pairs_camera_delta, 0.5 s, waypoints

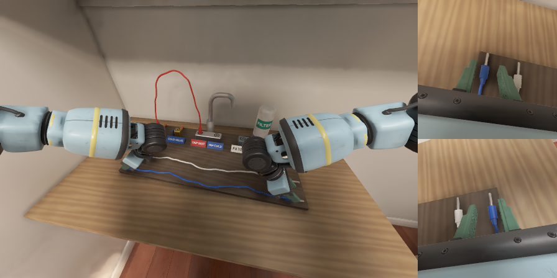R 268 167 443, 70 62 36, -20 65 -73, 37. L -306 88 533, -69 43 58, 20 -65 73, 37. Base. Head -3 41. Camera 480, 0 -75 -66

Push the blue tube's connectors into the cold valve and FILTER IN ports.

R: position x=-7 y=+25 z=+16 rotation rx=+0.0 ry=+0.8 rz=+0.7 | L: position x=+2 y=+24 z=+19 rotation rx=+0.1 ry=+0.0 rz=-0.1 | base forward=-1 left=+0 turn_left=+0.0 | head pan=+0.4 tilt=-0.6
